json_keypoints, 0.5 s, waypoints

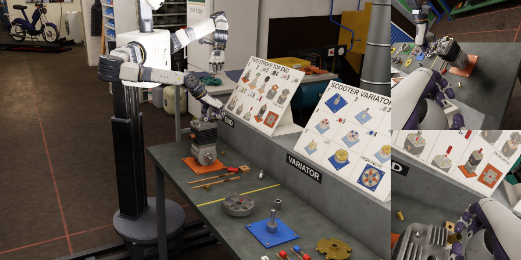R 540 -267 214, 0 1 -100, 85 52 0, 5, tips 13 32 106, 18 59 108, 7 45 62, -10 42 57, -22 42 51. L 391 92 322, 0 1 -100, -21 98 1, 15, tips 17 -26 106, 17 -68 107, 7 -43 74, -10 -40 66, -22 -40 59. Base. Camera 1136 -1717 787, -40 84 -36, 91 42 -1
{"right": {"points": [539.8, -267.8, 334.1, 529.2, -273.6, 214.0, 550.7, -260.4, 214.1], "thumb": [12.5, 32.0, 106.5], "index": [18.1, 59.3, 108.0], "middle": [6.5, 45.2, 62.4], "ring": [-10.0, 41.9, 56.7], "little": [-21.8, 41.6, 51.2]}, "left": {"points": [390.9, 91.5, 442.4, 386.9, 109.0, 322.5, 394.2, 75.1, 322.3], "thumb": [16.6, -26.1, 106.3], "index": [17.1, -68.2, 107.3], "middle": [6.5, -43.3, 73.9], "ring": [-9.5, -40.0, 66.1], "little": [-21.6, -39.5, 59.2]}, "base": [0.0, 0.0, 0.000]}

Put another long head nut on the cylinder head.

{"right": {"points": [540.0, -266.1, 334.2, 526.8, -274.1, 214.1, 553.7, -257.5, 214.2], "thumb": [17.7, 27.6, 106.3], "index": [17.8, 65.3, 108.0], "middle": [6.5, 43.1, 73.3], "ring": [-9.9, 40.6, 62.7], "little": [-21.6, 39.2, 56.7]}, "left": {"points": [390.6, 92.2, 442.6, 386.6, 109.7, 322.7, 393.9, 75.8, 322.5], "thumb": [16.6, -25.9, 106.3], "index": [16.8, -68.2, 107.2], "middle": [6.5, -43.4, 73.7], "ring": [-9.6, -40.1, 66.1], "little": [-21.4, -39.5, 58.8]}, "base": [0.1, 0.1, 0.000]}
